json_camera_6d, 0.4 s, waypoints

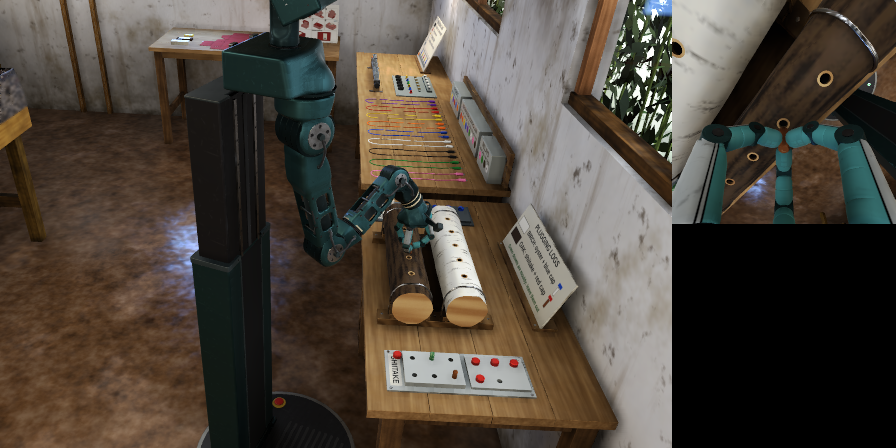R 217 72 1648, -5 85 52, -99 3 -14, 7, tips 0 -11 136, 10 6 136, -11 6 136. Base. Camera 1063, 5 -86 -51
{"arm": {"position": [0.217, 0.072, 1.648], "rotation": [0.132, 0.519, -0.844, -0.990, 0.030, -0.136], "gripper": 0.007, "thumb": [0.000, -0.011, 0.136], "index": [0.010, 0.006, 0.136], "middle": [-0.011, 0.006, 0.136]}, "base": [0.000, 0.000, 0.000]}

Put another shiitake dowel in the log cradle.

{"arm": {"position": [0.216, 0.082, 1.654], "rotation": [0.129, 0.519, -0.845, -0.990, 0.027, -0.135], "gripper": 0.000, "thumb": [0.000, -0.007, 0.133], "index": [0.002, 0.001, 0.130], "middle": [-0.004, 0.002, 0.130]}, "base": [0.000, 0.000, 0.000]}
